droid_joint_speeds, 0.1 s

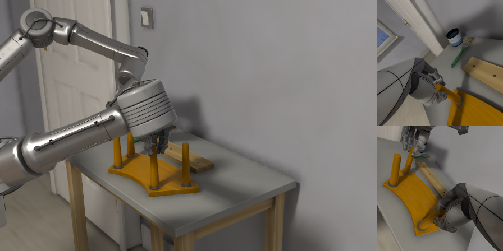R joints 108 71 -99 134 68 -52 71, 572 -119 145, 0 1 -100, 90 44 0, 13, tips 17 40 133, 25 69 135, 6 68 135, -11 63 131. L joints 125 37 -123 80 -73 87 -56, 646 144 145, -1 0 -100, -27 -96 0, 12, tips 17 -39 134, 25 -68 135, 7 -68 135, -11 -63 131. Torso joints 506. Base. Camera -197 -1369 745, 55 76 -34, 81 -59 -2

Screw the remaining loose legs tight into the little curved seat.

[0.26, -0.54, -0.02, -0.02, 0.27, -1.32, 1.99, 1.00, 0.000, 0.012, -0.010, 0.000, 0.000, 0.000, 0.000, 0.000, 0.000, 0.000, 0.000, 0.000, 0.14, 0.50, 0.06, 0.70, -0.62, -0.97, -1.17, 1.00, 0.000, 0.000, 0.000, 0.000, 0.000, 0.000, 0.000, 0.000, 0.000, 0.000, 0.000, 0.000, -0.008, 0.000, 0.000, 0.00]
